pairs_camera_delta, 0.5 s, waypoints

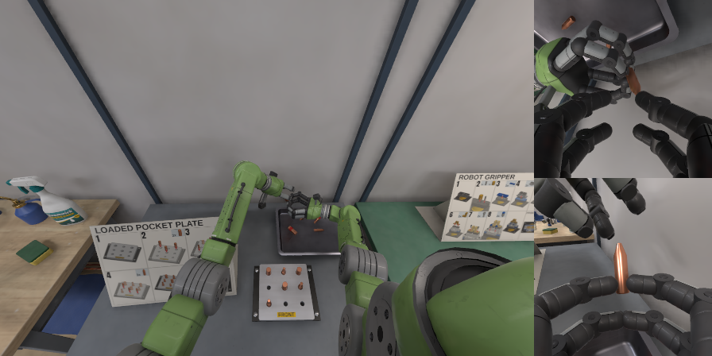R 88 111 842, -93 -18 31, 35 -66 67, 6, tips 18 -11 131, 18 11 131, -18 6 130, -18 -6 130. L 75 58 783, 55 28 79, -76 -23 61, 22, tips 18 19 147, 18 -19 147, -18 -18 146, -18 18 146. Base. Camera 767, 0 -73 -68

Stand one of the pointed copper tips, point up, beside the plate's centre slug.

R: position x=+0 y=+0 z=+0 rotation rx=+0.0 ry=+0.0 rz=+0.0 grip=-6 thumb thumb_x=+0 thumb_y=+4 thumb_z=-3 index index_x=+1 index_y=-7 index_z=-4 middle middle_x=+0 middle_y=-5 middle_z=-3 ring ring_x=+0 ring_y=+5 ring_z=-3 | L: position x=-4 y=+5 z=+16 rotation rx=-3.9 ry=-4.2 rz=-10.0 grip=+1 index index_x=+0 index_y=+0 index_z=+0 middle middle_x=+0 middle_y=+1 middle_z=+0 ring ring_x=+0 ring_y=-1 ring_z=+0 | base forward=+0 left=+0 turn_left=+0.0
